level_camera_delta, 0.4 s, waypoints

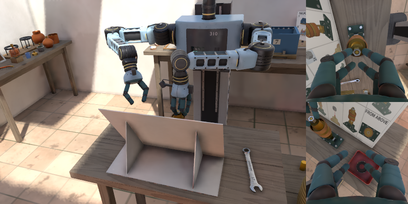R -117 546 983, 15 82 -55, -96 0 -27, 39, tips 19 -28 131, 19 28 131, -19 27 131, -19 -27 131. L 70 559 885, 0 100 1, 45 -1 89, 20, tips 18 19 131, 19 -18 131, -19 -11 129, -19 10 129. Base. Camera 1503, -4 50 87, 100 9 0

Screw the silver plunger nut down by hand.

R500500500500501500499t500500500i500500500m500500500r500500500 L498499519500373500502t500500500i500498500m500493501r500507501 B500500500
